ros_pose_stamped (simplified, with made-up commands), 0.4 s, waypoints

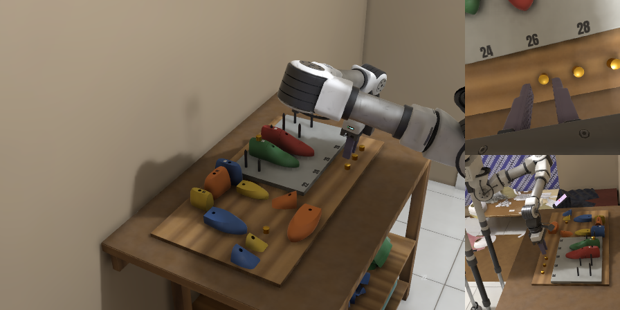R 572 -263 71, 17 -1 -99, -7 -100 0, 26. Base. Camera 199 1065 928, 41 -74 -54, -89 -46 -4
pose: {position: {x: 0.5724, y: -0.2629, z: 0.0708}, orientation: {x: 0.996, y: -0.034, z: 0.085, w: 0.001}}
gripper: {position: 0.0264}
base: {forward: 0.0000, left: 0.0000, turn_left: 0.000}

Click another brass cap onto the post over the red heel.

pose: {position: {x: 0.5724, y: -0.2625, z: 0.0280}, orientation: {x: 0.996, y: -0.032, z: 0.084, w: 0.002}}
base: {forward: -0.0002, left: 0.0000, turn_left: 0.000}
